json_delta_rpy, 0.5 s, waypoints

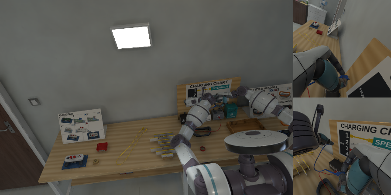R 864 -163 1085, -16 55 -82, 91 41 9, 0, tips 24 42 134, 27 70 135, 9 55 84. L 986 49 1087, 80 1 -60, 9 -99 10, 2, tips 22 -43 153, 25 -74 155, 9 -56 78. Base. Camera -430 453 2186, 82 -2 -57, -11 -99 -12

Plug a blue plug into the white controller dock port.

{"right": {"position": {"x": -0.5, "y": 1.2, "z": -1.0}, "rotation": {"roll": 0.0, "pitch": 0.1, "yaw": -0.3}, "thumb": {"thumb_x": 0.2, "thumb_y": 2.0, "thumb_z": -0.6}, "index": {"index_x": -0.1, "index_y": -2.4, "index_z": -1.3}, "middle": {"middle_x": 0.0, "middle_y": 0.0, "middle_z": -0.1}}, "left": {"position": {"x": 0.6, "y": 0.6, "z": -0.6}, "rotation": {"roll": -0.3, "pitch": 0.1, "yaw": -0.9}, "grip": 0.00, "thumb": {"thumb_x": 4.9, "thumb_y": -21.2, "thumb_z": -7.1}, "index": {"index_x": 3.0, "index_y": 21.4, "index_z": -8.9}, "middle": {"middle_x": 0.0, "middle_y": 0.0, "middle_z": -0.1}}, "base": {"forward": -9.3, "left": -31.0, "turn_left": -0.9}}
